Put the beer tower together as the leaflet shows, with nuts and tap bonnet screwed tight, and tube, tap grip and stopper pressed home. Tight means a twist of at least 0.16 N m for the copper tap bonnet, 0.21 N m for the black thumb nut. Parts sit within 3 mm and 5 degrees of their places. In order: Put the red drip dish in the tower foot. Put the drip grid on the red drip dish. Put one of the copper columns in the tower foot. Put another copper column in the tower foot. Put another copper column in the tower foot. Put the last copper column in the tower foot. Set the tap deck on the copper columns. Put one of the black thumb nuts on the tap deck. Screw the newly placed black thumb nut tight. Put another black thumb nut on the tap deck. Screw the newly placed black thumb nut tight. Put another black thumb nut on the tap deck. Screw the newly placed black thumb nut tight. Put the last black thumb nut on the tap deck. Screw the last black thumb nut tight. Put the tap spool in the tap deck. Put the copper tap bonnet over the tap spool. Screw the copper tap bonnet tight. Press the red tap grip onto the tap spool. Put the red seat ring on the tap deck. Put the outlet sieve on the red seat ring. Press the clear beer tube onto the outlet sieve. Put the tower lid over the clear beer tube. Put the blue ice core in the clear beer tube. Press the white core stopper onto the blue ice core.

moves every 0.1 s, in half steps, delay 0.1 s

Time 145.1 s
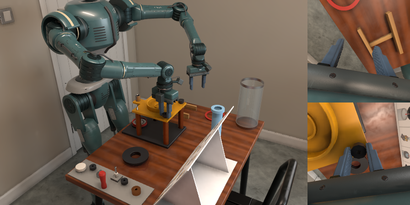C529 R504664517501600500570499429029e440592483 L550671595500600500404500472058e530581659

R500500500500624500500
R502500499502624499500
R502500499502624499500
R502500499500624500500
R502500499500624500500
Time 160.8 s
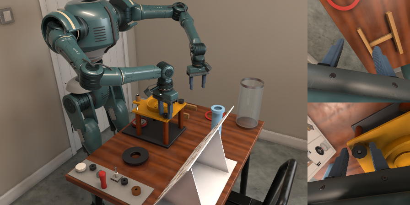C529 R505665517501600500430501571042e437601484 L550671595500600500404500472058e530581659

R493460492500484500500
R475472466500466500500
R457502439500450500503
R445530423500440500500
R439544417500434500500e430496465
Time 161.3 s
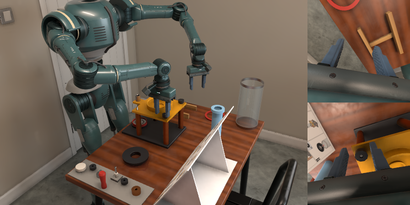C529 R500660511502600500415501553045e431598479 L550671595500600500404500472058e530581659

R438552416500432500500e430496469
R441550416500432500500
R440552415498432501500
R440552415500432500500
R441552416500432500500
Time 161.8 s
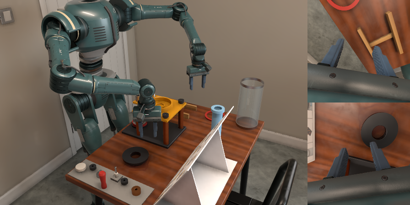C529 R483674486501600500401501489045e411598471 L550671595500600500404500472058e530581659

R438554416500430500500
R439554417500430500500
R441552421500436500500
R447548427497454499500
R455542436497476499500
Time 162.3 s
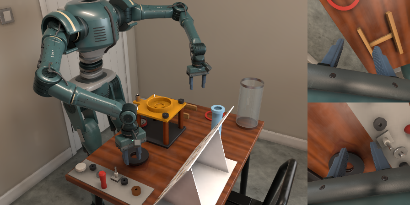C529 R469687467501600501421501439045e401599470 L550671595500600500404500472058e530581659

R469536456
R483530475500498500500
R493518492
hold
R502500499
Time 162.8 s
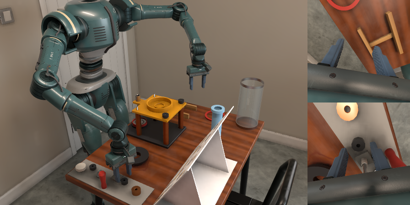C529 R462696456501600500428501431045e399602470 L550671595500600500404500472058e530581659

hold
hold
R500504500500510500500
R500508500500522500500
R501514502500528500500e510502501
R501518502500526500500
